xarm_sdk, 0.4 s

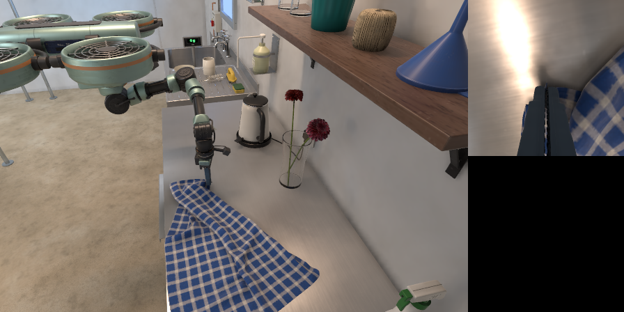R 383 -301 26, 3 1 -100, -29 -96 -1, 2. Camera 310 -1120 784, 17 77 -61, 98 -22 -1
arm.set_servo_cartesian([382.7, -301.0, 26.1, -179.2, -1.3, -16.9])
arm.set_gripper_position(22)

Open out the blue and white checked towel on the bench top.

arm.set_servo_cartesian([449.4, -275.7, 91.5, -171.7, -7.3, -12.0])
arm.set_gripper_position(28)
